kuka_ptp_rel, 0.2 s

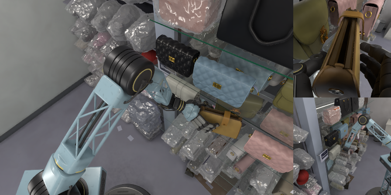R joints 51 50 9 110 70 -63 67, 442 -659 336, -23 -88 -42, -97 26 -1, 77, tips 0 -47 176, 30 50 178, 0 53 178, -30 56 178. Torso joints 671. Camera -61 -403 1241, 60 9 -80, -1 -99 -12

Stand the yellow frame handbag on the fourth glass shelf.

PTP_REL {A1 -0.10, A2 0.03, A3 0.03, A4 0.02, A5 0.09, A6 -0.09, A7 0.02}
GRIP(98.0)
SET_thumb({thumb_x 0.0, thumb_y -3.8, thumb_z 0.6})
SET_index({index_x 0.0, index_y 5.7, index_z 0.1})
SET_middle({middle_x 0.0, middle_y 5.6, middle_z 0.2})
SET_ring({ring_x 0.0, ring_y 4.9, ring_z 0.1})
